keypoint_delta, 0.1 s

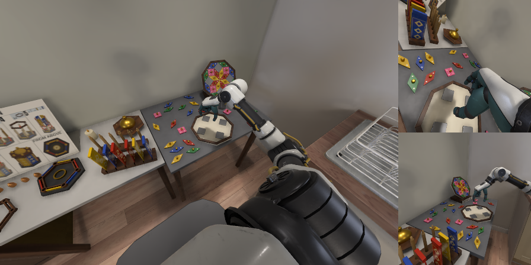R 56 493 532, -4 100 2, -88 -4 47, 43, tips 15 6 125, 15 85 126, 6 44 74, -10 40 66, -22 39 60. Base. Camera 1433, 2 76 64, 100 -2 0

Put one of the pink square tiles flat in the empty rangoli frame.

R465521507486500508513501494t500511500i500489500m500500500r500500500l500500500 B500500500
